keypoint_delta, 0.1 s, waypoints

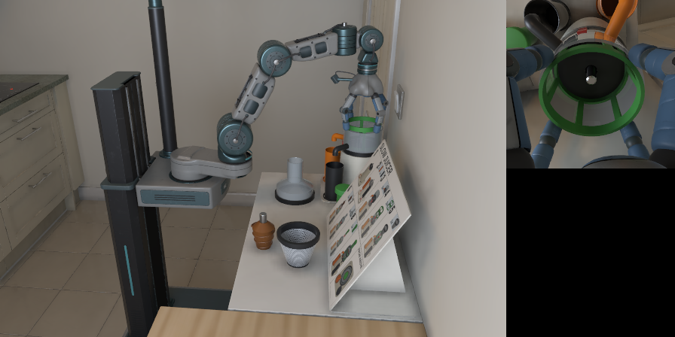R 339 514 1451, 0 100 0, 90 0 44, 111, tips 0 -63 157, 65 0 158, 0 66 158, -65 0 158. Base. Camera 761, -1 42 91, 100 2 0

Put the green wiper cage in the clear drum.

R499492501497501496507500501t500496500i504500500m500504500r496500500 B500500500
